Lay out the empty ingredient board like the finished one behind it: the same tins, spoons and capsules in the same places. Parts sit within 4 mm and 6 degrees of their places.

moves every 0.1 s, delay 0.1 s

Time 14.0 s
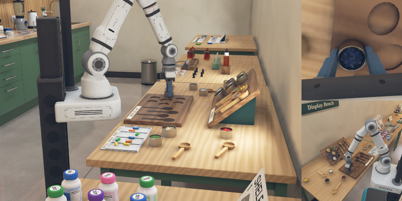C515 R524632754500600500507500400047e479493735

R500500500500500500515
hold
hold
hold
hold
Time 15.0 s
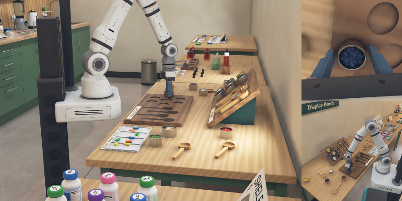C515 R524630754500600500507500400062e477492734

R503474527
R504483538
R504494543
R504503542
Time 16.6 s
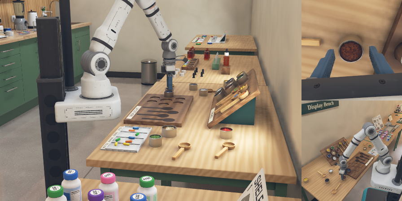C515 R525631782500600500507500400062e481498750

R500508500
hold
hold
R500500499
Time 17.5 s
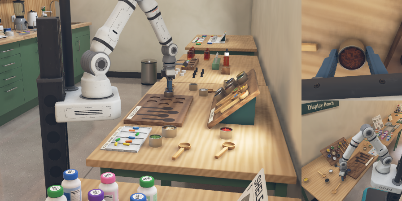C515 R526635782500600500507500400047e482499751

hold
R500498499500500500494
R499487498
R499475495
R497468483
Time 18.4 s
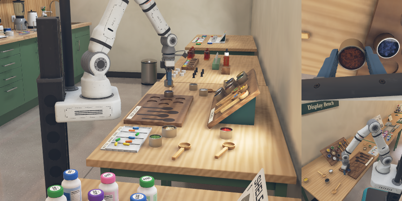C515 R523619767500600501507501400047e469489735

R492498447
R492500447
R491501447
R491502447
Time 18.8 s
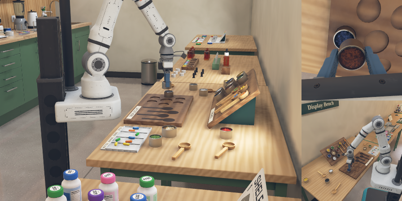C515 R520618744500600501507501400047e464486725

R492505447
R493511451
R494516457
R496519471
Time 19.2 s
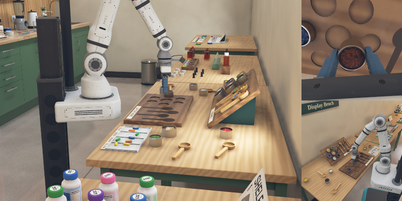C515 R516621723500600501507501400047e465485718

R498520484
R499513494
hold
hold
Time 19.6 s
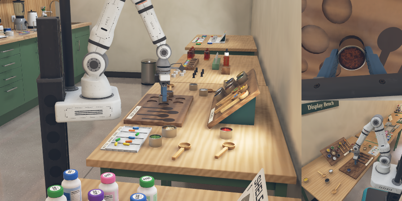C515 R515628716500600500507500400047e470487716

hold
R501504500
R501508501
R501510501
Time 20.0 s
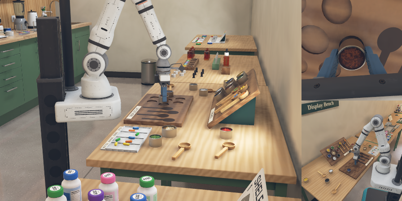C515 R515628716500600500507500400047e471487716

R500508500500499500500
hold
R500501500
hold
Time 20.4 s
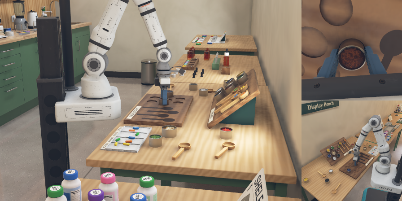C515 R516632716500600500508500400047e474489716

hold
R500501500500500500525
hold
hold
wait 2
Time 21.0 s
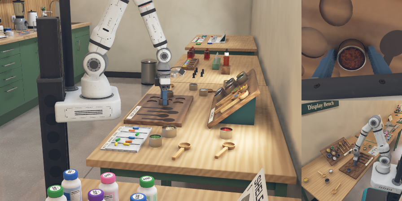C515 R516632716500600500508500400063e475489716

R500499500
hold
hold
R500493500
R500481499
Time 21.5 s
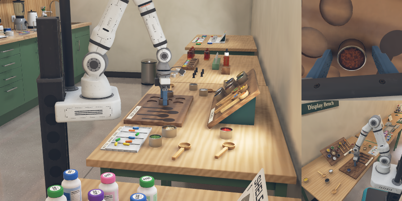C515 R516632717500600500508500400072e475489716

R500471491
R500466478
R500470465
R500479455
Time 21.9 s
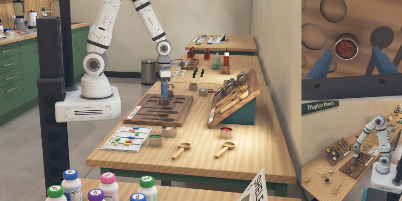C515 R516621712500600500508500400072e463485715

R501489449
R501496447
R501499447
R501500447
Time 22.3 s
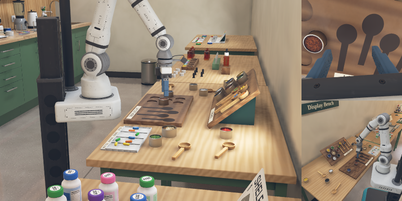C515 R516615691500600501508501400072e459484709

R501501447
R501501446
R501501446
R501501447
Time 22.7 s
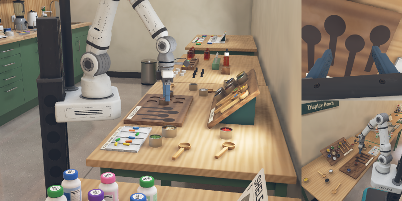C515 R517614668500600501508501400072e463486700

R501501447
R501501447
R501502447
R501504447
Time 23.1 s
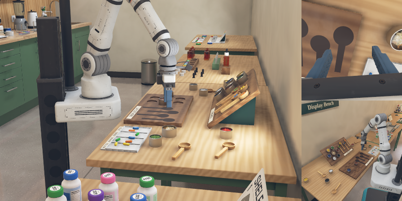C515 R517615643500600501508501400072e468491685

R501510450
R500517455
R500522466
R501524480
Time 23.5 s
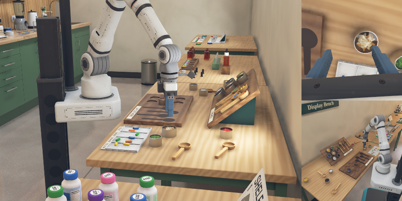C515 R518619624500600501508501400072e471497675

R501518491
R500508498
R500501500
hold
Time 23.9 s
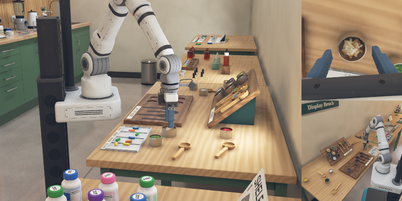C515 R518626618500600501508501400072e475502669

hold
R500510500
R500520500500501500500
R500522499
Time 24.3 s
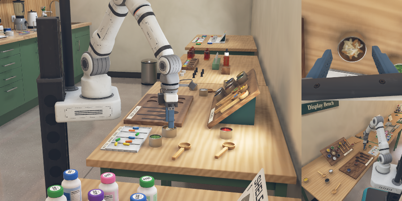C515 R518628618500600500508500400072e475503669

R500516499
R499508500
hold
R500500500
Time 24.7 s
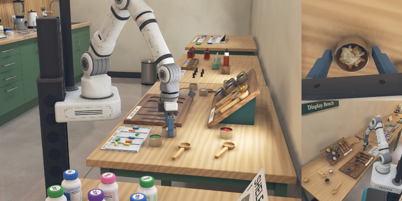C515 R518635618500600500507500400072e478506665

hold
R500500500499500500480
hold
hold
hold
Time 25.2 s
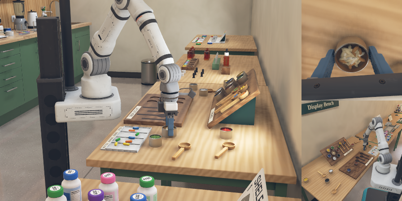C515 R518635618500600499507499400058e478506666

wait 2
R500498500501500500494
R500487501
R500474503500499500500
R500462511
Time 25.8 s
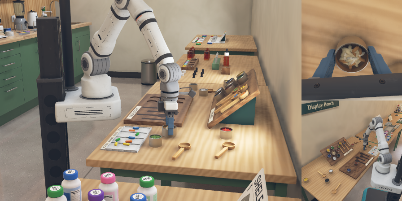C515 R518633618500600500507500400057e477505666

R500457521500498500500
R500463534500497500500
R501474544500497500500
R502486550500497500500
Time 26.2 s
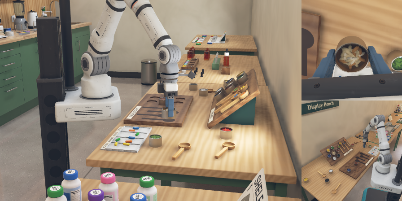C515 R518616627501600499510499401057e470495678

R501493553501497500500
R501498554501497500500
R501499554501497500500
R501500553501497500500
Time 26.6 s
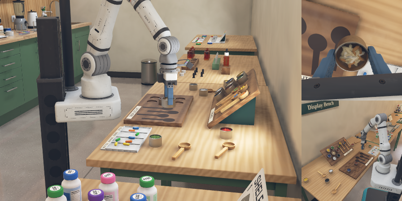C515 R518612650501600499515499401057e465489692

R501500553501497500500
R502500554500496500500
R502500554500496500500
R501500554501496500500
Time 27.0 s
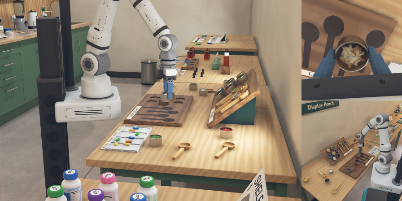C515 R519612676500600499521499402057e461485705

R501500554501497500500
R502500554501497500500
R502500554501496500500
R502501554501496500500
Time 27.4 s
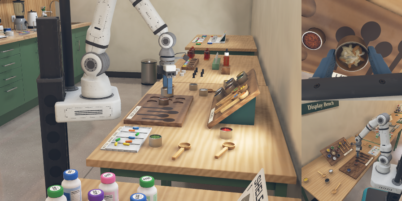C515 R519612699500600499526499403057e458483713

R502502554501497500500
R502506553501497500500
R502512551501497500500
R502522544501498500500
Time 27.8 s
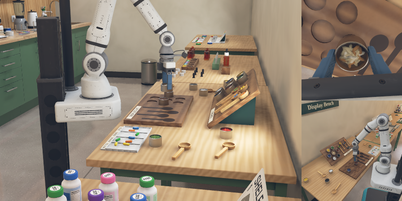C515 R519614722500600499530499405057e460484719

R502530535501498500500
R501530521
R501524509
R500514502
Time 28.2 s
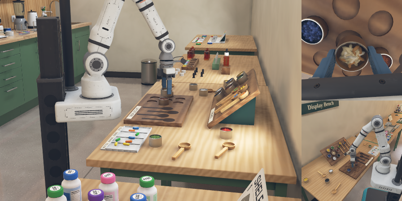C515 R520624734500600500533500405057e470487724

hold
R500500500500499500500
hold
hold
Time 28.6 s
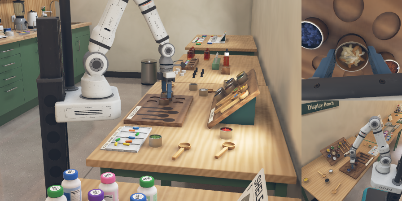C515 R519628735500600500533500406057e473489725

R500503500
R500506500
R500507500
R500506500
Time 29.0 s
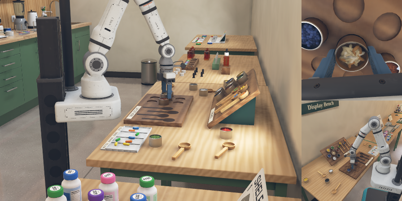C515 R520629735500600500533500406057e475489725

R499504500
hold
hold
R500501500500500500515
hold
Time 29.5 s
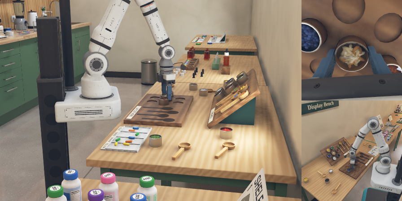C515 R520631735500600500533500406057e476490725

hold
hold
hold
hold
R500492501
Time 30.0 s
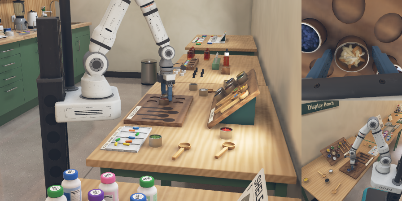C515 R520631735500600500533500406072e476490726

R501480503500501500500
R506472511500502501500
R514471525499503503500
R522477538499503504500
